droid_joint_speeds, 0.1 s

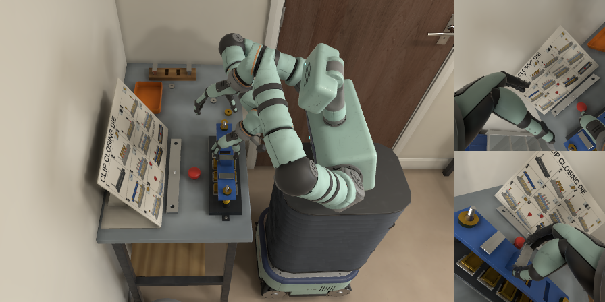R joints 124 39 -78 125 112 -115 152, 426 26 137, 0 2 -100, 100 -1 0, 41, tips 12 11 105, 20 64 105, 5 65 105. L joints 152 57 -79 97 142 -118 113, 465 53 391, 0 0 -100, -100 0 0, 81, tips 13 10 103, 18 -89 104, 3 -90 105. Torso joints 128. Base. Camera 511 822 1195, -7 -61 -79, -100 4 5

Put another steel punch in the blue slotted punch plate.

[-0.08, -0.04, -0.08, 0.04, -0.14, 0.03, 0.06, 0.68, 0.000, 0.000, 0.000, 0.000, 0.000, 0.000, 0.000, 0.000, 0.000, 0.00, 0.00, 0.00, 0.00, 0.00, 0.00, 0.00, 0.00, 0.000, 0.000, 0.000, 0.000, 0.000, 0.000, 0.000, 0.000, 0.000, 0.000, 0.000, 0.000, 0.00]
